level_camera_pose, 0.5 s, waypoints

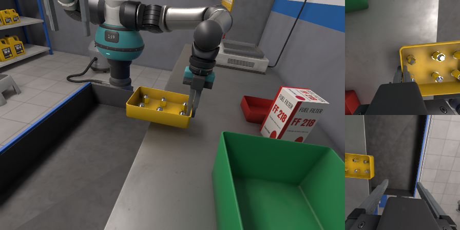R -260 126 551, 0 100 0, -99 0 16, 80. L 96 316 493, -1 100 1, -99 -1 16, 3. Camera 533, 7 56 83, 99 -12 0
R435532388500600500401500516080 L524579373499600501401499516003

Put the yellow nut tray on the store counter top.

L550582375498600501401498516000
